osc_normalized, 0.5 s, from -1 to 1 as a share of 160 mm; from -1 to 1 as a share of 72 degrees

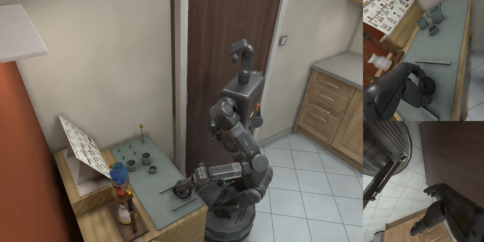R 91 -197 717, -81 -41 -42, 54 -26 -80, 96, tips 15 -12 123, 21 106 124, 4 106 125, -13 107 122, -28 104 102. L 89 468 809, 0 0 -100, -95 -32 1, 51, tips 16 -13 124, 23 -79 126, 6 -78 125, -9 -40 62, -21 -40 56. Base. Camera -422 1314 2055, 42 -68 -59, -85 -53 0

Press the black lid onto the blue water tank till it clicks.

[0.000, 0.000, 0.000, 0.000, 0.000, 0.000, -1.00, 0.000, 0.000, 0.000, 0.000, 0.000, 0.000, 0.000, 0.000, 0.000, 0.000, 0.000, 0.000, 0.000, 0.000, 0.000, 0.004, 0.009, 0.139, 0.000, -0.001, 0.003, 0.25, 0.000, 0.000, 0.000, 0.000, 0.000, 0.000, 0.000, 0.000, 0.000, -0.006, -0.005, -0.022, 0.001, -0.007, -0.022, 0.000, 0.000, 0.000]
